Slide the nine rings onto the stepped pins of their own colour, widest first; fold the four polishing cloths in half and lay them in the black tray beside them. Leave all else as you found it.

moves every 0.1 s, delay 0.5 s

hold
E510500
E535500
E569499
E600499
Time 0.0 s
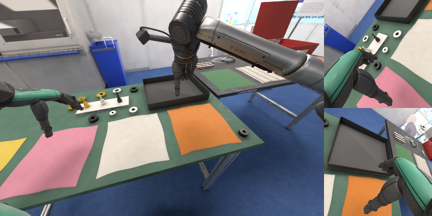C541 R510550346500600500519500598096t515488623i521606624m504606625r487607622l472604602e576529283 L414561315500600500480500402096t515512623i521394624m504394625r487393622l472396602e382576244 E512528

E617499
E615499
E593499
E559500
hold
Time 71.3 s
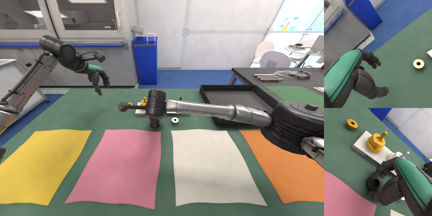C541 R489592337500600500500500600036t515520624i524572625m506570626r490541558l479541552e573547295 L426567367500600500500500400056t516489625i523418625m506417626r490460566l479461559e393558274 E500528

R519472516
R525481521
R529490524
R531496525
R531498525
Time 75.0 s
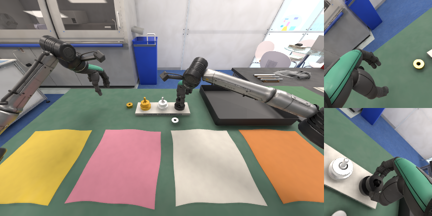C541 R520582364501600500499500600036t515520624i524572625m506570626r490542556l478542551e589542289 L426567367500600500500500400056t516489625i523418625m506417626r490460566l479461559e393558274 E500528

R500504499
R500503500
R500503500
R500503499
R500504499
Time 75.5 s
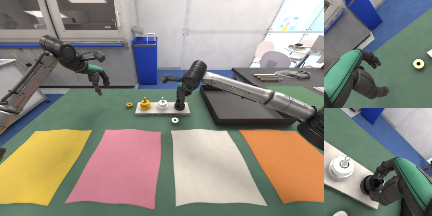C541 R520585364501600500499500600036t515520624i524572625m506570626r490542556l478542551e589543289 L426567367500600500500500400056t516489625i523418625m506417626r490460566l479461559e393558274 E500528

hold
R500499500
hold
hold
hold
hold
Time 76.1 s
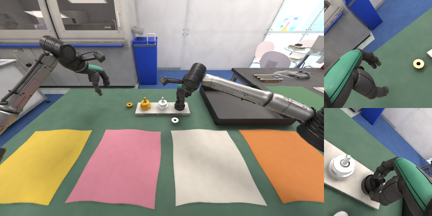C541 R520585364501600501499499600036t515520624i524572625m506570625r490542556l478542551e589543289 L426567367500600500500500400056t516489625i523418625m506417626r490460566l479461559e393558274 E500528

hold
R500500499t501514497i499493499m500494498
Rt500502500i500499500m500499500
Rt500499500i500501500m500501500
Rt500498500i500501500m500501500
Rt500498500i500502500m500502500
Rt500498500i500502500m500502500
Rt500494500i500507500m500510500r500499502l500499502
Rt500494500i500508500m500513500r500499503l500499503
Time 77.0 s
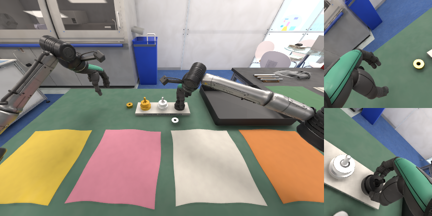C541 R520585364501600500499500600040t515518625i524574625m506571626r490542556l478542551e589543289 L426567367500600500500500400056t516489625i523418625m506417626r490460566l479461559e393558274 E500528

Ri500506500m501514499r500498507l501498506
Rm501505500r500499506l500499504
Rm501499500l500500502
Rr500501503l500500502
R500498500m500497500r500500502
R500493500t500501500r500500502
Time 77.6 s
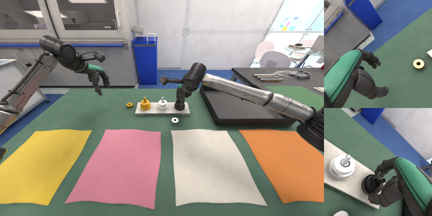C541 R520585364501600500499500600056t514512624i524582625m506584625r490541559l478540554e589543289 L426567367500600500500500400056t516489625i523418625m506417626r490460566l479461559e393558274 E500528

R500486500l501500502
R500478499
R499472498
R497467494l500499501
R495470486
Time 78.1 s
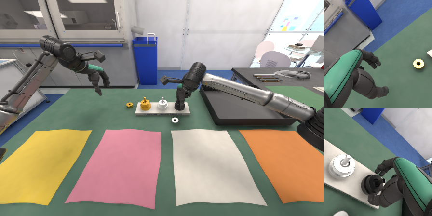C541 R520584364501600500499500600057t515511624i524582625m507583625r490540565l478540558e589543289 L426567367500600500500500400056t516489625i523418625m506417626r490460566l479461559e393558274 E500528

R492482474
R489494466
R487502463
R488509466
R490520471499500501500
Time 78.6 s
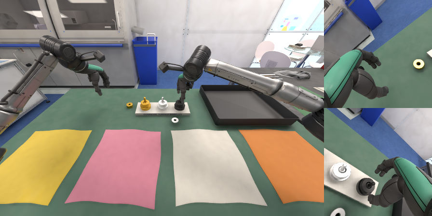C541 R519570361501600500499500600056t515511624i524582625m507582625r490540566l479539560e589537290 L426567367500600500500500400056t516489625i523418625m506417626r490460566l479461559e393558274 E500528

R493529479
R496536488
R498536495
R500532498
R501524499
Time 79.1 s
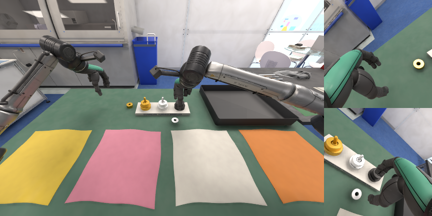C541 R513573344501600501499499600056t515511624i524582625m507582625r490540566l479539560e592538288 L426567367500600500500500400056t516489625i523418625m506417626r490460566l479461559e393558274 E500528

R500516500
R500510500
hold
hold
hold
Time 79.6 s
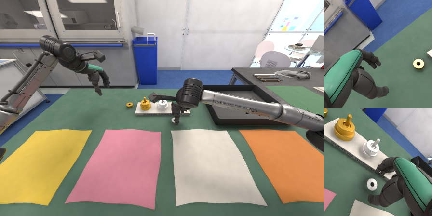C541 R512590340500600500499500600056t515511624i524582625m507582625r490540566l479539560e593545286 L426567367500600500500500400056t516489625i523418625m506417626r490460566l479461559e393558274 E500528

R500502499t500504500i500495500m500495500
R500504499t500510500i500490500m500490500
R501503499501501500500t500512500i500488500m500488500
Rt500511500i500488500m500488500
R500500500500500500500t500510500i500487500m500488500
Rt500510500i500494500m500494500
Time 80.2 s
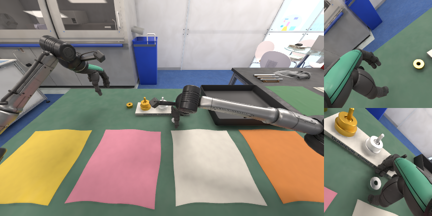C541 R512592340500600500499500600056t515511624i524582625m507582625r490540566l479539560e593547286 L426567367500600500500500400056t516489625i523418625m506417626r490460566l479461559e393558274 E500528

Rt501501499i499498499m500499499
Rt501508498i499497498m499498498r500500499l500500499
R500500500t502514496i498493498m499494497r500500497l501500497
Rt502518495i499491498m499492497
Rr500500497l501501497
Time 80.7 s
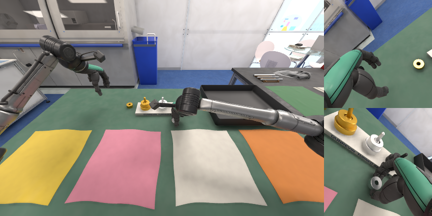C541 R512594340500600500500500600028t514524625i525567626m507566626r490540566l479539560e593547286 L426567367500600500500500400056t516489625i523418625m506417626r490460566l479461559e393558274 E500528

Rt502517495i499489497m500492497r500500497l501500497
hold
Rr499500497l500500498
R500499500r499500497l500500498
R500495500
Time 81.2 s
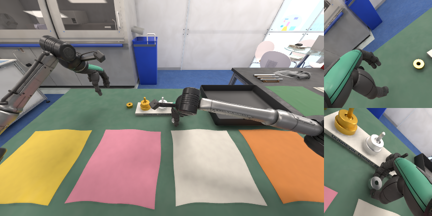C541 R512594340500600500500500600026t515525624i524567626m506566625r491540563l479539557e593547286 L426567367500600500500500400056t516489625i523418625m506417626r490460566l479461559e393558274 E500528

R500489500t501517496r500501498l500501498
R500482499
R500476500
R499470502m500492498r500501499l500501499
R497467504
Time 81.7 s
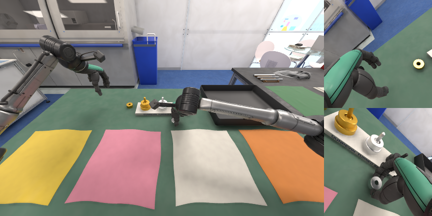C541 R512593340500600500500500600026t515525624i525567626m506566625r490540558l479539553e593547286 L426567367500600500500500400056t516489625i523418625m506417626r490460566l479461559e393558274 E500528

R493468510
R489472517r500501499l500501499
R486480523
R484487527500500501500
R482494529
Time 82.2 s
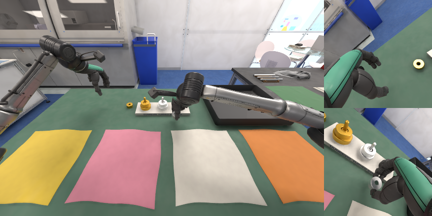C541 R512580341500600500500500600026t514525624i524567625m506565625r490541557l478541552e592541287 L426567367500600500500500400056t516489625i523418625m506417626r490460566l479461559e393558274 E500528

R482498529
R484500525
R488500520
R492500514
R495500509
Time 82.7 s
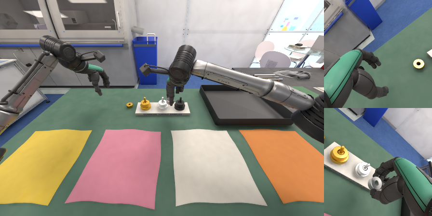C541 R504570354500600500499500600026t514525624i524567625m506565625r490542556l478542551e581537294 L426567367500600500500500400056t516489625i523418625m506417626r490460566l479461559e393558274 E500528

hold
hold
hold
R500501500
R499503501
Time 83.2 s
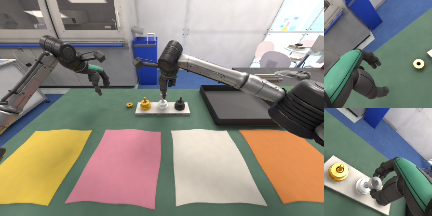C541 R498570363500600500500500600026t514525624i524567625m506565625r490542556l478542551e572536297 L426567367500600500500500400056t516489625i523418625m506417626r490460566l479461559e393558274 E500528

R499504501500500499500
R500504500
R500504499
R500505499t503518495r499501500
R500505500
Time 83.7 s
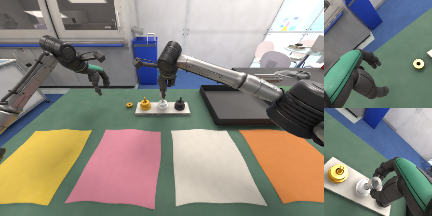C541 R498571364499600500499500600026t514525624i524567625m506565625r490542556l478542551e571536297 L426567367500600500500500400056t516489625i523418625m506417626r490460566l479461559e393558274 E500528

R501505500
R500505500
R500504500
R500504499
R500504499
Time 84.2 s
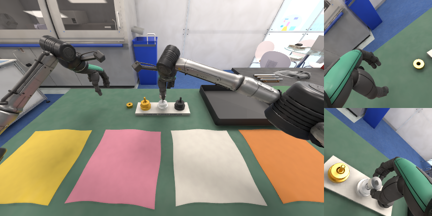C541 R498574364500600500499500600026t515525624i524567625m506565625r490543556l478542551e571537297 L426567367500600500500500400056t516489625i523418625m506417626r490460566l479461559e393558274 E500528

R500505500
R500504500
R500504500
R500504500
R500505500
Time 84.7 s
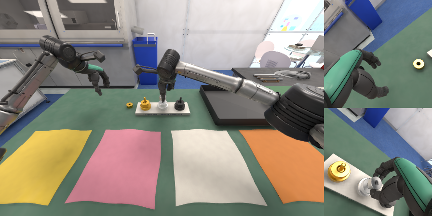C541 R498577364500600500499500600026t515525624i525567625m506565625r490543556l478542551e571538297 L426567367500600500500500400056t516489625i523418625m506417626r490460566l479461559e393558274 E500528

R500505500
R500505500
R500505500
R500504500
R500504500
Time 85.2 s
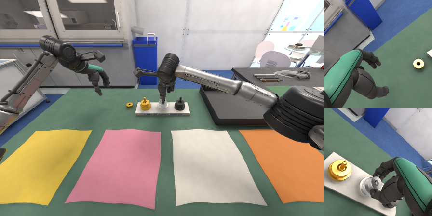C541 R498579364500600500499500600026t515525624i524567625m506565625r490543556l478542551e571540297 L426567367500600500500500400056t516489625i523418625m506417626r490460566l479461559e393558274 E500528

Rt501517495m500493497
R500500500
hold
hold
hold
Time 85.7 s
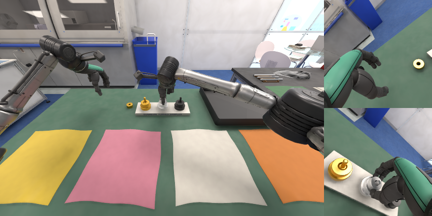C541 R498581364500600500499500600026t515525624i524566625m506565625r490543556l478542551e572540297 L426567367500600500500500400056t516489625i523418625m506417626r490460566l479461559e393558274 E500528

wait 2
Rt502516496i498492498m500494498
R500500499t501507499i499497499m500498499
Rt500499500i500501500m500501500
Rm500501500
Rt500498500i500501500m500501500
Rt500498500i500502500m500502500
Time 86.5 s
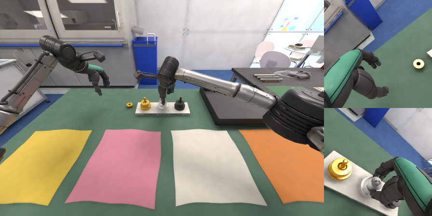C541 R498581364500600500499500600026t515525624i524566625m506565625r490543556l478542551e572540297 L426567367500600500500500400056t516489625i523418625m506417626r490460566l479461559e393558274 E500528

Rt500496500i500505500m500505500
Rt500491500i500511500m500514500r500500503l500499501
Ri500511500m500517500r500499504l501498505
Rm500512500r500498507l500498504
Rm500503500l501498506
Rm500498500r500500503
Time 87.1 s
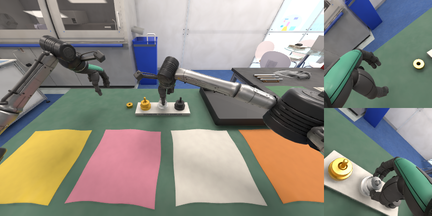C541 R498581364500600500499500600033t514521624i524570625m506568625r490543556l478542551e572540297 L426567367500600500500500400056t516489625i523418625m506417626r490460566l479461559e393558274 E500528

Rt501500500i499500500r500500502l501500504
Rr500500502l501500502
hold
Rl500500501
R500499500r500499501
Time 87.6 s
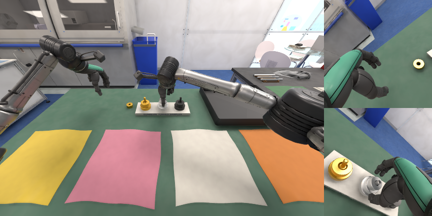C541 R498581364500600500499500600053t514513624i524581625m506582625r490541563l478539557e572540297 L426567367500600500500500400056t516489625i523418625m506417626r490460566l479461559e393558274 E500528

R500494500
R500487500
R500477499
R502469499
R513470494
R528477487
R539487482500501500500
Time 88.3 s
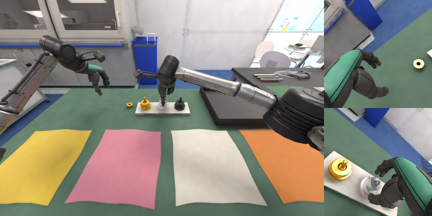C541 R498577364500600500499500600052t515513624i523580625m506581625r490540566l478539560e571539297 L426567367500600500500500400056t516489625i523418625m506417626r490460566l479461559e393558274 E500528

R545494480500503500500
R546498479499505500500
R546499479499506500500
R545499479499506500500
R546499479499507500500
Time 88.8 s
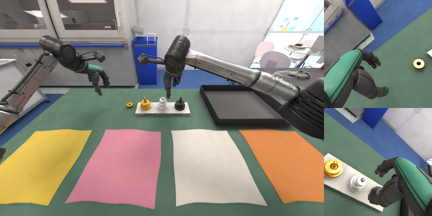C541 R508566359500600501500499600052t515513624i523580625m506581625r490540566l478539560e581534294 L426567367500600500500500400056t516489625i523418625m506417626r490460566l479461559e393558274 E500528

R546499478499507500500 L502499500
R546498478499506500500 L504500500
R547498479500506499500 L507500500
R547499479500507499500 L509500501
R546499479499507500500 L512500501
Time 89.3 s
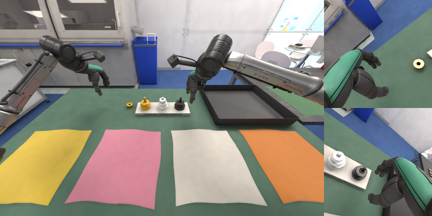C541 R532565348500600501511499599052t515513624i523580625m506581625r490540566l478539560e601535281 L426567367500600500500500400056t516489625i523418625m506417626r490460566l479461559e393558274 E500528

R545499478499506500500 L515501501
R545499477499506500500 L516501501
R545498477500506500500 L515501501
R545499477499506500500 L515502501
R544499476499506499500 L515503501
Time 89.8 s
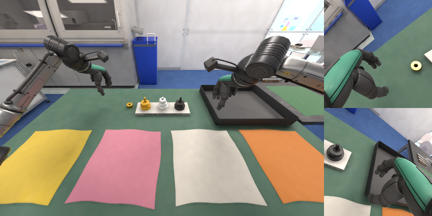C541 R557564337500600501523499597052t515513624i523580625m506581625r490540566l478539560e617535261 L430568367500600500500500400056t516489625i523418625m506417626r490460566l479461559e395558276 E500528

R544499475500507499500 L515503501
R543500474500507500500 L514504501
R543500473500506500500 L514505501
R542500472500506500500e495498454 L514507501
R542500472499506500500 L512508501
